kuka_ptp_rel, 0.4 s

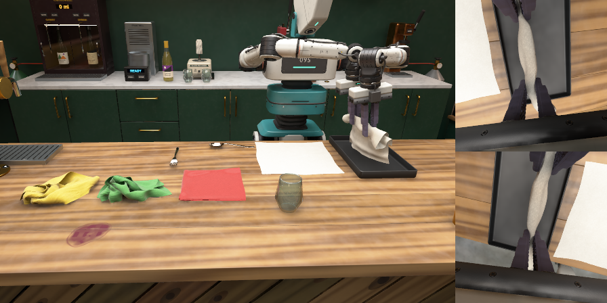R joints 107 -7 -97 70 111 -79 73, 435 139 1051, 0 15 -99, 5 -99 -15, 8. L joints 101 15 -93 62 93 -102 -133, 566 139 1052, -1 16 -99, -2 99 16, 18. Torso joints 400. Base. Camera 1650 -411 1463, -91 4 -40, 4 100 1

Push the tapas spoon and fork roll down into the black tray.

R: PTP_REL {A1 -0.67, A2 -0.17, A3 0.09, A4 -0.31, A5 -0.18, A6 1.11, A7 0.99}
R: GRIP(6.9)
L: PTP_REL {A1 -0.17, A2 0.05, A3 -0.57, A4 0.18, A5 -0.51, A6 -0.03, A7 -0.63}
L: GRIP(14.6)
